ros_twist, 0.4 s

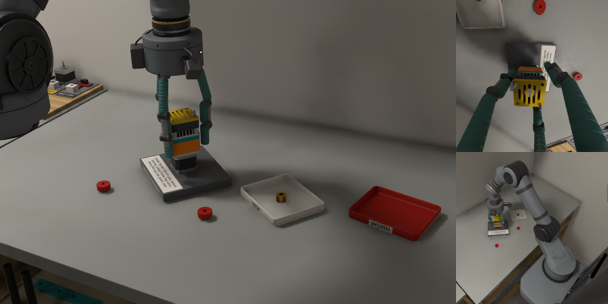R 575 -60 79, -1 -1 -100, -99 -10 1, 74. Base. Camera -217 -584 535, 78 42 -46, 46 -89 -3

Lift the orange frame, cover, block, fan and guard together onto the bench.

twist: {linear: {x: 0.000, y: 0.000, z: -0.001}, angular: {x: 0.00, y: 0.00, z: 0.00}}
gripper: {position: 0.052}
cmd_vel: {linear: {x: 0.000, y: 0.000}, angular: {z: 0.000}}
